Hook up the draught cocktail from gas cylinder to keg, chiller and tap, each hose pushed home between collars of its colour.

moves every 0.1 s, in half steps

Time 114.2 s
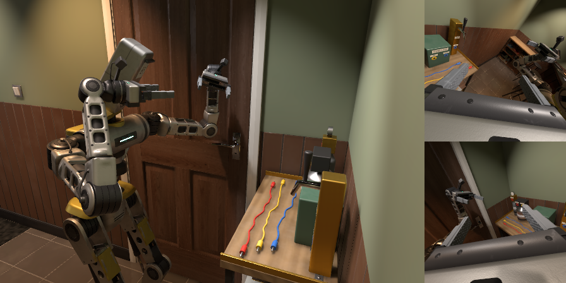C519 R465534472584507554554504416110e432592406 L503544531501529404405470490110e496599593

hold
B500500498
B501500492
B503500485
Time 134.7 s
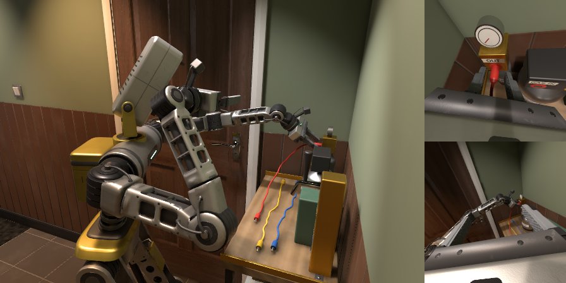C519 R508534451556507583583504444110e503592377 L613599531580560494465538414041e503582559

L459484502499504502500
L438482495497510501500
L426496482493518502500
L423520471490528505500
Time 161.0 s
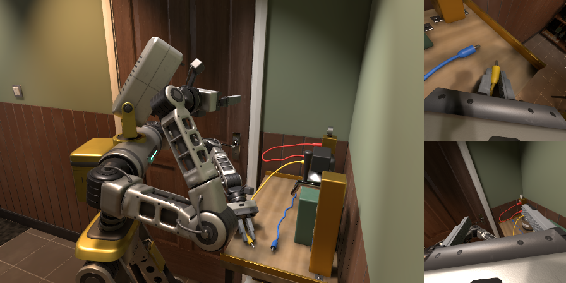C519 R508534451556507583583504444110e504592377 L534654444523560424404500471017e500613555

hold
hold
hold
L501490504
L500478511500496500500
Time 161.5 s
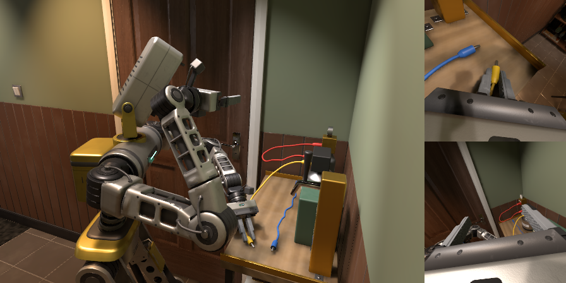C519 R508534451556507583583504444110e504592377 L534654444523560424404500471017e500613555

L510468520500488500500
L521464531500480500500
L533470539500474500500
L540476544498468499500
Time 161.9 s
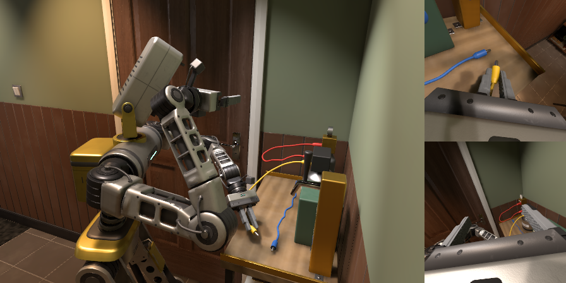C519 R508534451556507583583504444110e504592377 L537647449531560427408500461017e498612559

L543476547498464499500
L544476549500462500500e488498515
L542478549500462500500
L543478547500464500500
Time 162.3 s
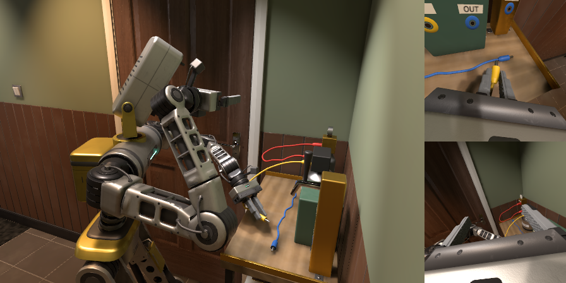C519 R508534451556507583583504444110e504592377 L546642460550560437422500438017e495612563

L543480547500464500500
L545480548500462500500
L545480548500464500500
L542480544502466501500
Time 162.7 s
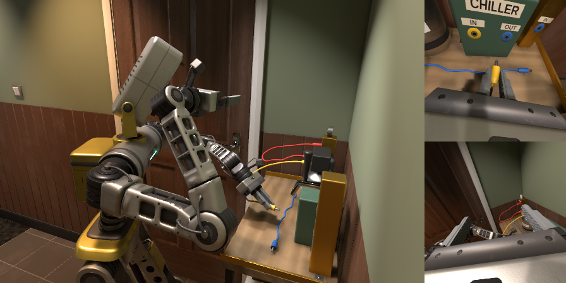C519 R508534451556507583583504444110e504592377 L557637471566560455444499417017e494613563

L540482537503470499500
L541486527501474498500
L540490512500484500500e516492484
L536496500500492500500e519488483
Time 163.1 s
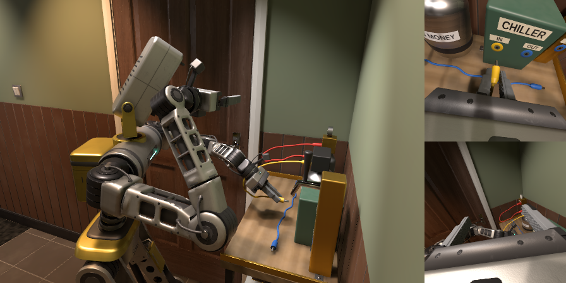C519 R508534451556507583583504444110e504592377 L565634478573560469461500408017e497612560

L525498496e511496487
L512500496
hold
L500500500500500500500
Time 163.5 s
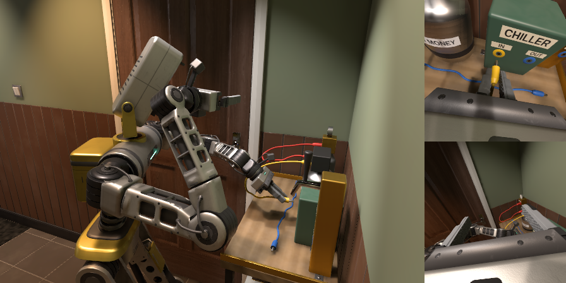C519 R508534451556507583583504444110e504592377 L569634477574560470462500407017e498611558

hold
hold
L508498496
L516496491
L520498490
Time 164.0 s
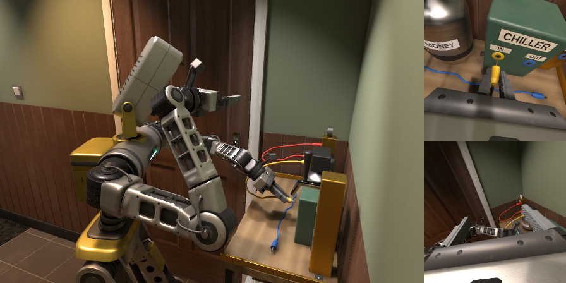C519 R508534451556507583583504444110e504592377 L571633476574560470462500407017e499611557

L520500490
L522500491
L522498491
L522498493501500498500
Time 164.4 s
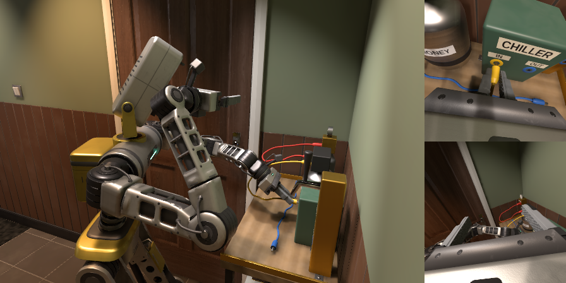C519 R508534451556507583583504444110e503592377 L575633474574560470462500408017e501611554

L524496493
L527496490500498494500
L529496491503498492500
L531496490508500488500
